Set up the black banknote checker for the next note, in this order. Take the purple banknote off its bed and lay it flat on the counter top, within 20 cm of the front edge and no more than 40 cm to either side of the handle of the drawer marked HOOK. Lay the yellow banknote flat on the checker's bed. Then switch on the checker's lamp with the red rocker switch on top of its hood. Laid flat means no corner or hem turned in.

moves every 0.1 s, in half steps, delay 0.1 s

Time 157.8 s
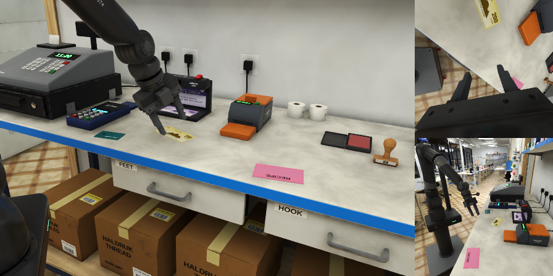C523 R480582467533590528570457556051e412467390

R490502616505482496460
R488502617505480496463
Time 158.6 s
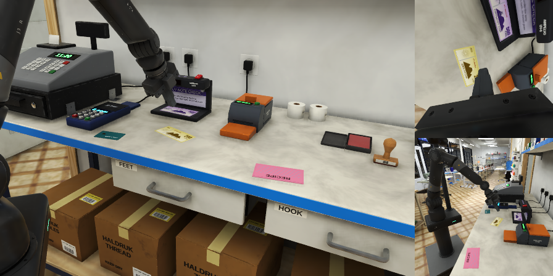C523 R475583515528587542550450571000e429478415

R489500610505482496500
R490500601505484496500
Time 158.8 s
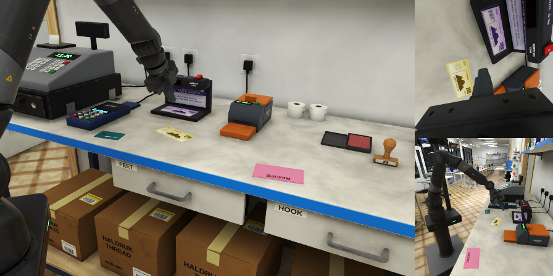C523 R474584527526585545544448573000e432482421

R492500578504488499500
R495500552504490499500
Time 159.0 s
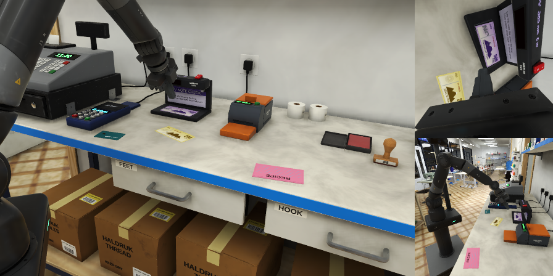C523 R473584538525585547539447575000e434486426

R499500524
R499500509
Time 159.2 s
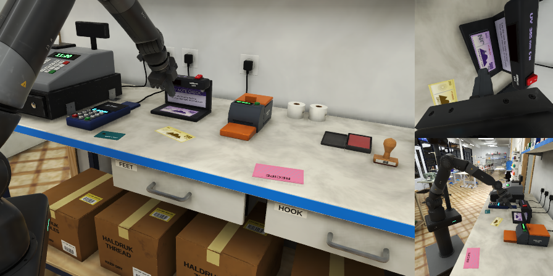C523 R472584542523584549536446576000e435487428

hold
hold
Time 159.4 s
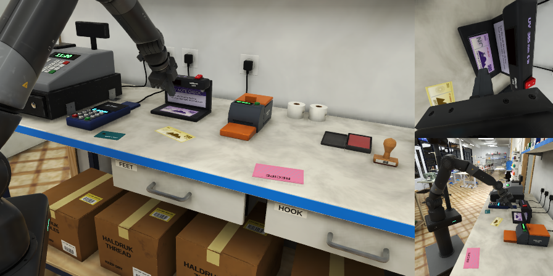C523 R472584543523584549536446576000e435487428

R503510507
R507524517502500499500
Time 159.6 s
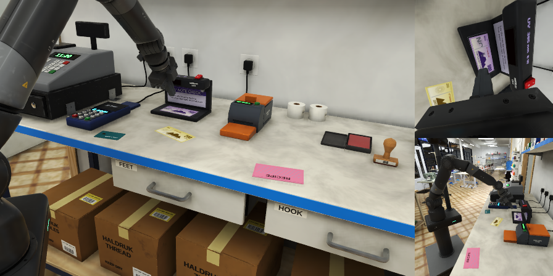C523 R473584543523584549536446576000e436488429

R510544531504500499500
R514556540
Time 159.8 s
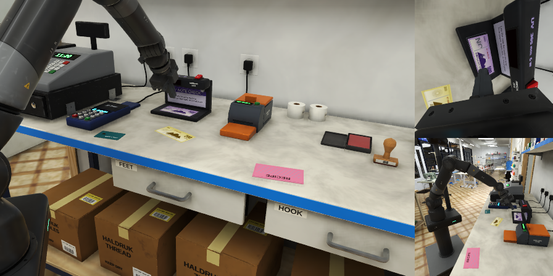C523 R474589546524583550536444575000e437490432

R514562542504500499500
R514556535
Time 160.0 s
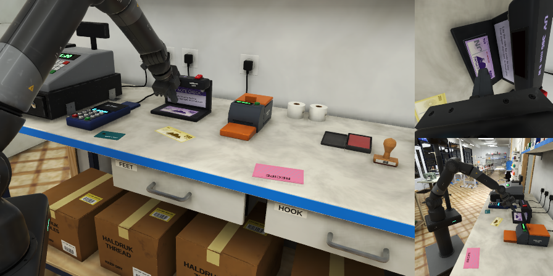C523 R475595551524583551536444574000e438495437

R507544523
R504530511501500497500
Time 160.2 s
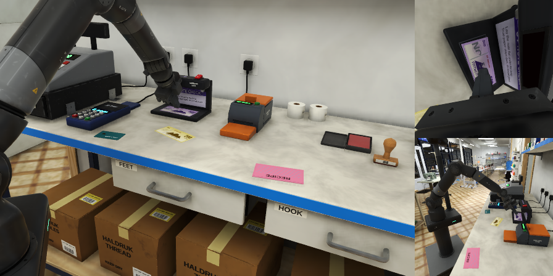C523 R476600553524582551536443574000e439499441

R503514503
hold
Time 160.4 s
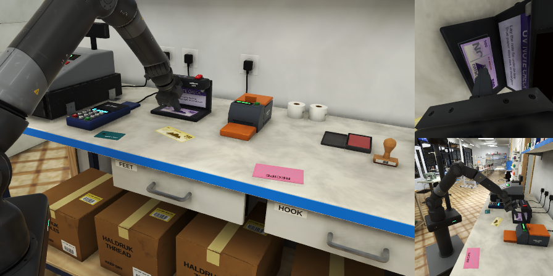C523 R476602554525582552535442574000e438499442

hold
R500502500
R499502498
R494502485499502503500
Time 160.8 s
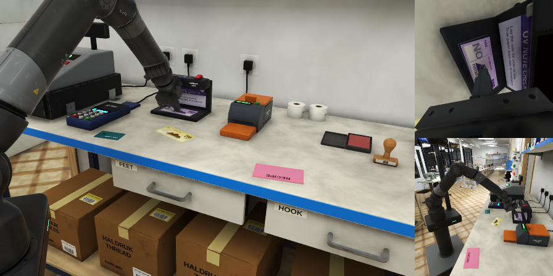C523 R476602554525582552535442574000e438499442

R486502471497502503500
R482502460493500503500
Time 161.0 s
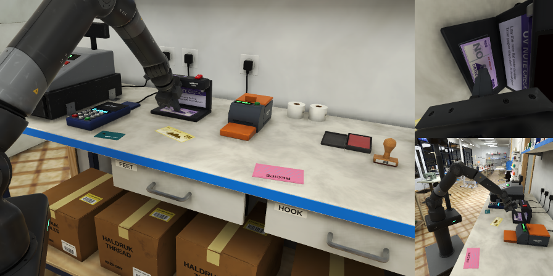C523 R475602552525582552536443574000e437497441

R481504458491500504500
R481512456488500507500
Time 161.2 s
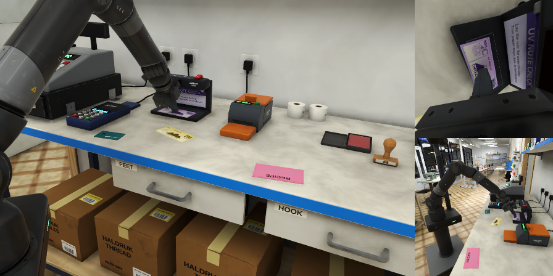C523 R473602548524583550536445575000e437495439

R476520460484500508500
R467522470482500509500
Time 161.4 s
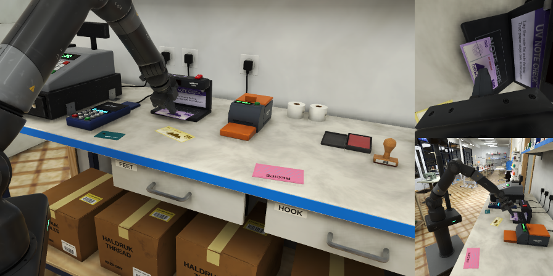C523 R471603543522586546538449578000e438495437

R453514480486500508500
R447506486487498505500
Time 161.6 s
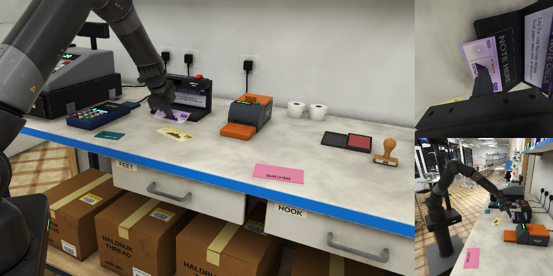C523 R468605541519589540539455580000e437494437

R447502486487500505500
R447502486486500508500
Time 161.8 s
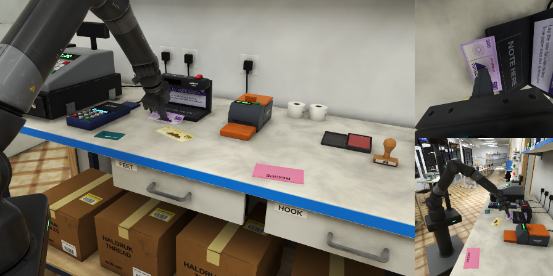C523 R462606539518591537539459582000e435494437

R447502486486500508500
R453502489488500507500e481496505
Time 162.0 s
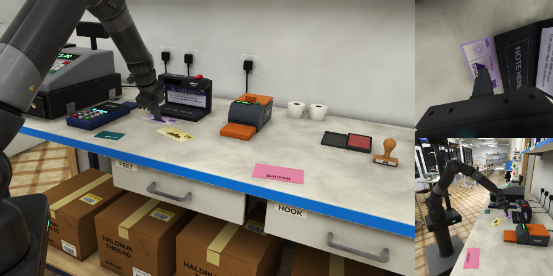C523 R457606538515593532541464584000e434493438

R458502491491500506500e483496507
R474502493494500502500
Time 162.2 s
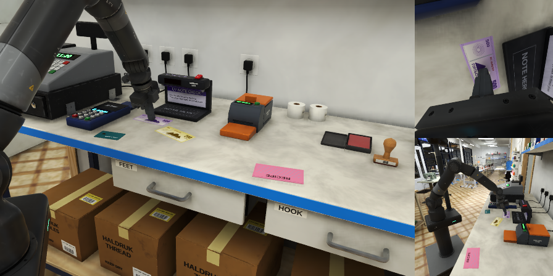C523 R452606537514595528541469585000e432493438

hold
hold
